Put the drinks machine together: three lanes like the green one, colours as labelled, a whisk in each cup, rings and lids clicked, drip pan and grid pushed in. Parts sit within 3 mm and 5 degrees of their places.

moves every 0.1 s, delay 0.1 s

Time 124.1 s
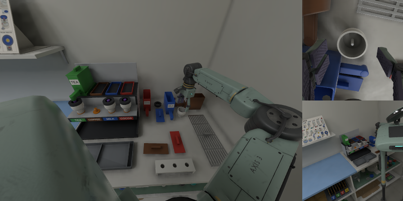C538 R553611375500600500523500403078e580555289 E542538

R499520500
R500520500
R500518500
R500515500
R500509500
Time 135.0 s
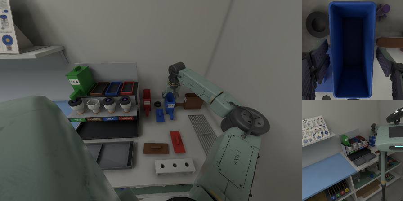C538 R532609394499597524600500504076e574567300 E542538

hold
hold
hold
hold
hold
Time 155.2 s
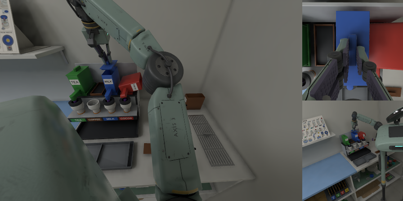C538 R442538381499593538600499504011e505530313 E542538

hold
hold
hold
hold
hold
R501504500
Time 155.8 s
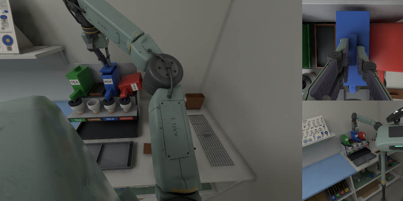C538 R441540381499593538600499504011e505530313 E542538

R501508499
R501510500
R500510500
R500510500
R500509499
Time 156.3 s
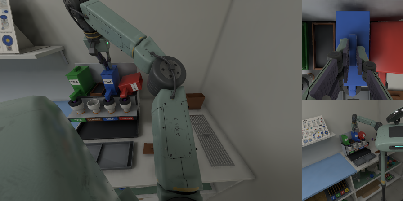C538 R441545381499592538600499504011e509532315 E542538

R500511500500500500500
R500513500
R500514501
R500513501
R500508501
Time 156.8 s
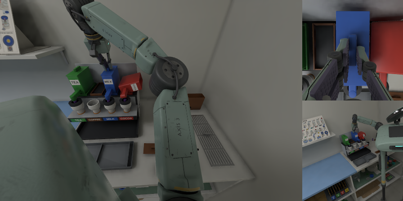C538 R441545381498592539600500504011e510532315 E542538

R499503500
R500502500
hold
R500501500
hold
hold
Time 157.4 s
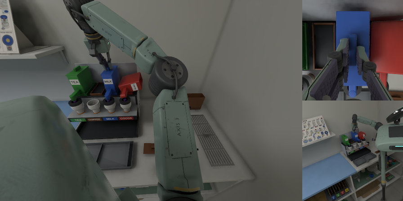C538 R441545381498592538600500504011e509532315 E542538

R500501499500500499516
hold
hold
hold
hold
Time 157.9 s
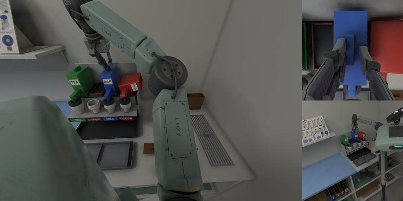C538 R441545381499592538600500504024e509532315 E542538

hold
R499500500
R499489501
R501476501500500501500
R510471500500500506500
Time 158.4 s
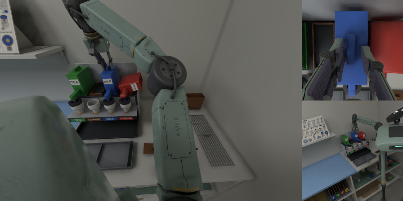C538 R441542381499593538600499504027e506530313 E542538

R521475501500500512540
R538486504500500520540
R551495504500500528540e584527506
R557506503499500532540
R559514503498500533538
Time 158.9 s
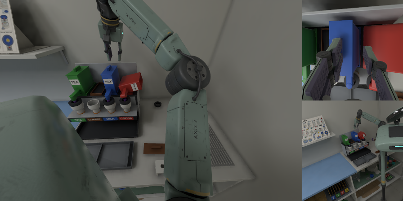C538 R458533382469587538595532504042e538539314 E542538

R556519503498499533500
R554522502498499534500
R549531503497499534500
R541539503496498533500
R531547502496497532500
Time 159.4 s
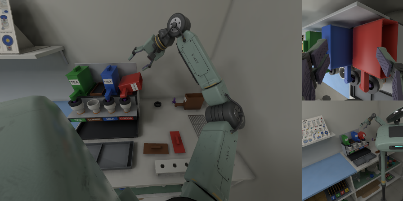C538 R486545383424554535559581503076e569581306 E542538

R521547501497497528500
R510540501498498520500
R502531501498499513500
R497516500499499506500
hold
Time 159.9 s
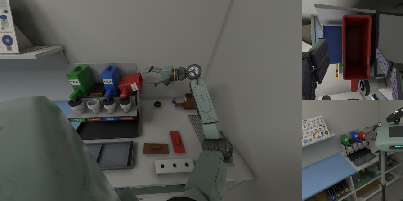C538 R494565383408522531524597501076e569612299 E542538

hold
hold
hold
Re509492495
Re519481490
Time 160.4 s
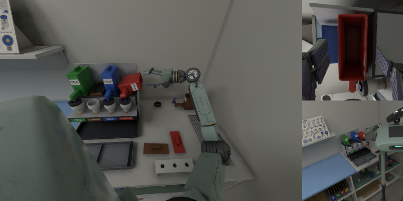C538 R493566383407522531523597501076e570611298 E542538

Re524474486
Re523472486
Re521470486
Re518470487
Re513474490
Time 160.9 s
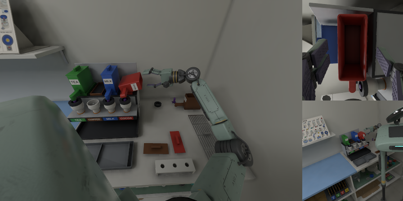C538 R493566383407522531524597501076e581596291 E542538

hold
hold
R499501500
R492503499
R484505499499500500500
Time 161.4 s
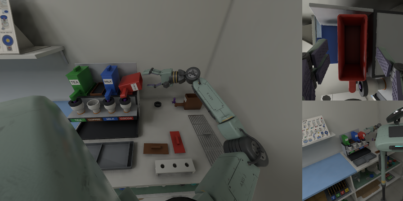C538 R493566383407522531524597501076e582592290 E542538

R480505499
R481505499
R482504499
R484504500
R491502500
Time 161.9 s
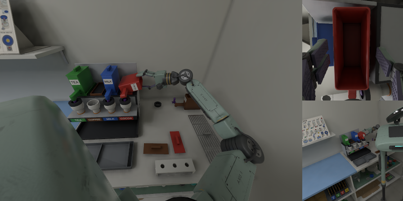C538 R484568383407522531524597500076e581593292 E542538

hold
hold
R500500500500500500472
hold
hold
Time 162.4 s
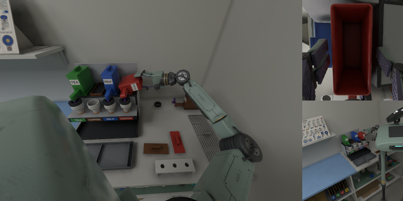C538 R482569383407522531524597500075e580593293 E542538

hold
hold
hold
hold
hold
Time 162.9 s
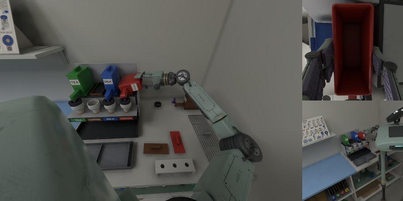C538 R482569383407522531524597500056e580593293 E542538

R500500500500500500490
hold
hold
hold
hold
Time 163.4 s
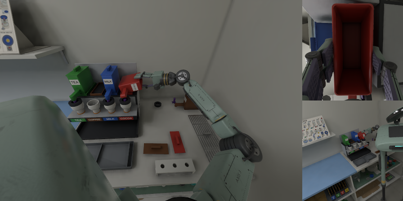C538 R482569383407522531524597500055e580593293 E542538

hold
R500494500
R500488500
R500484500500500499500
R499484500500500497500
R499484500501500493500e500471503
R500484500501500488500
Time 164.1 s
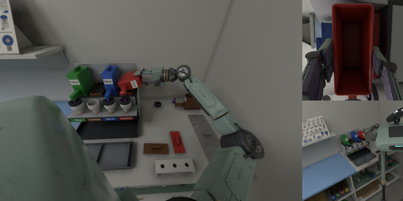C538 R482563383408525530526597500055e580588294 E542538

R500485499501500485500
R499485500501500484500
R498485500501500484500
R496486500501500484500
R495488500501500483500
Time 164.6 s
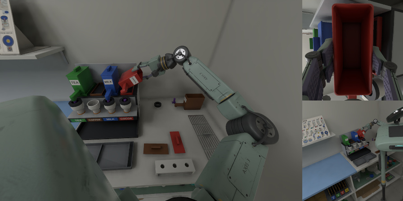C538 R481556383418548531551586502055e577566296 E542538

R494489500501500483500
R493489500501500483500
R492490500501500483500
R491491500501500483500e473471507
R490493499501500483500e472479510
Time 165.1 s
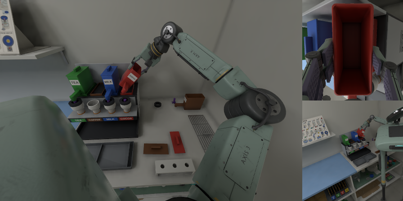C538 R478550383436570531575566504055e567546299 E542538

R490495499501500483500e471485514
R489495500501500484500e471487514
R487497500501500484500e469488514
R487499500501501484500e468490513
R487499499501501483500e466491513
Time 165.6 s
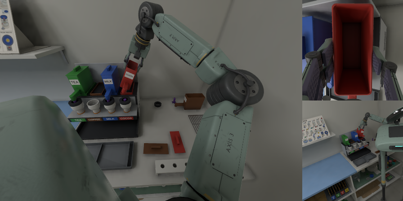C538 R471547383464587532593537504055e548536307 E542538

R487500499501500483500e466493512
R485501499501500483500e464495512
R486503499501500484500e465497511
R488502499501500487500e471496507
R491501499501500490500
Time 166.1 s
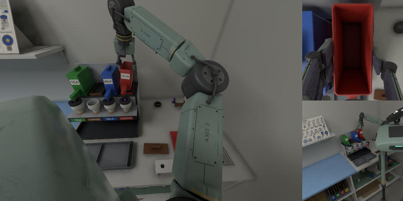C538 R464548382492594534600507504055e530533312 E542538

hold
hold
hold
R500500500499499500500
hold
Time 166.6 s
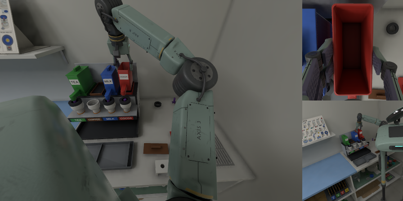C538 R463548382498594534600501504055e528532313 E542538

hold
hold
R500501500501501499500
R499503499
R499504499501501499500
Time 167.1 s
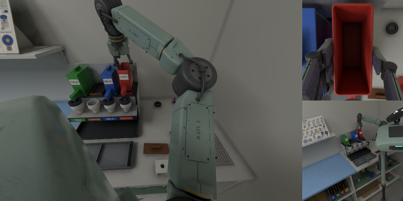C538 R463548382499594535600500504055e527532313 E542538

R500505499
R500506500500500499500
R500506500
R499505500
R500505500
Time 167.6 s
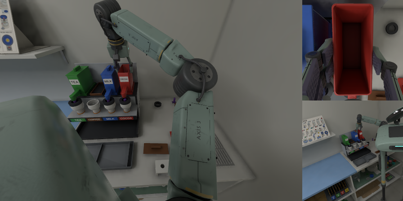C538 R462552382500594535600498504055e529533313 E542538

R500505499
R500505500
R500504500
hold
hold
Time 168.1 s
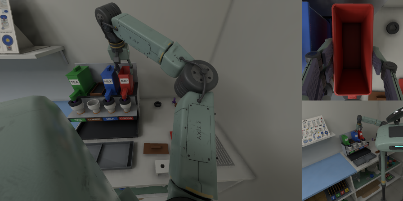C538 R462554382500594535600498504055e529534313 E542538

R500501500500500500512
hold
hold
hold
hold
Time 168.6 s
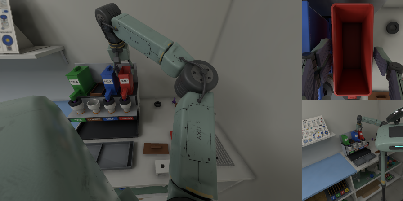C538 R462554382500594535600498504067e529534313 E542538

R500491500
R500476500
R501466498
R505466495500500500467
R517474487
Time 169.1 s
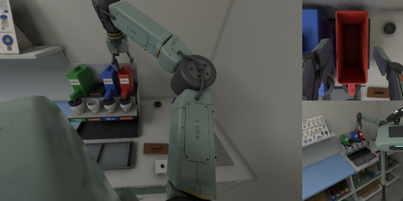C538 R463542381500594535600498504067e525529311 E542538

R532484476
R544497468
R549509465e560509481
R549523466
R546533469
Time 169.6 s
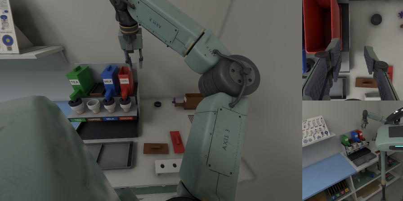C538 R484542366500593536600498504035e550530302 E542538

R544540470498500500500
R541543471497500500500
R539545471496500501500
R537546470496499501500
R536547469496499500500e539523463
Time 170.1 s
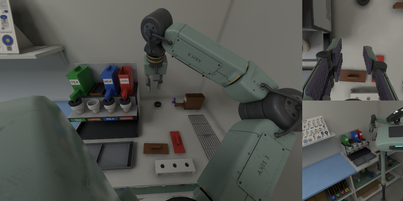C538 R504562352499594533600499504034e572542291 E542538

R534549469496499500500e536522459
R532548470496500500500e531527462
R531549472496500501500e528522456
R531550473e525521452
R530552472
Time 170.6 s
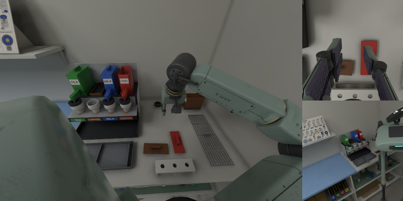C538 R521588336498596528600500505034e590556270 E542538

R528552474
R526551476
R520545481
R512535489
R505521495
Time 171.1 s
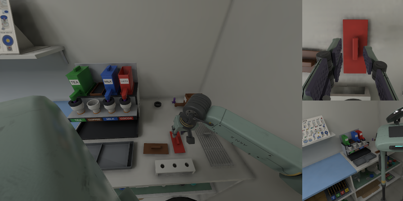C538 R534615324498596528600501505034e599576245 E542538

R502509498
hold
R500500500
hold
R500507500
R501516500
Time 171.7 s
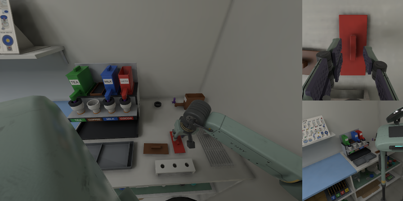C538 R535618323498596528600500505034e600578244 E542538

R501522500
R500522500
R500516499
R500507499
hold
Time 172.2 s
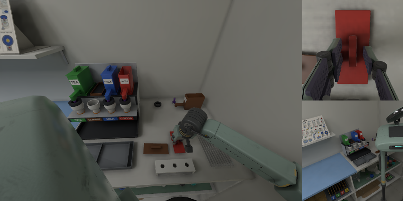C538 R535627323498596528600501505035e600583243 E542538

R500502500500500500466
hold
hold
hold
hold
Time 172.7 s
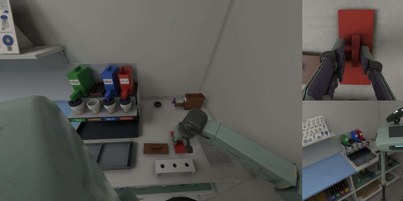C538 R535627323498596528600501505019e600583243 E542538

R500501501500500499500
hold
hold
hold
hold
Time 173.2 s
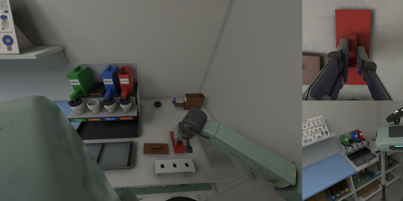C538 R535627323498596528600500505011e600582243 E542538

hold
hold
R498486502
R495471505
R487457512
